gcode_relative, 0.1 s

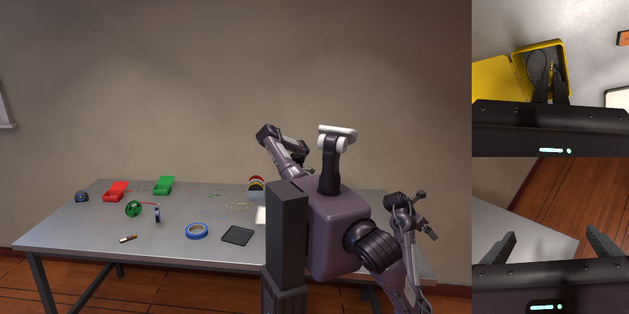R 454 -40 1004, 71 0 -71, 0 -100 0, 110. L 279 621 878, -1 0 -100, -74 -68 0, 6. Base. Camera -533 -810 1733, 29 89 -36, 95 -32 -4

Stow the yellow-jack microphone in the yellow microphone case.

T2 G91 G1 X0.0 Y0.3 Z-9.1 A0.0 B0.0 C0.0 S0.0
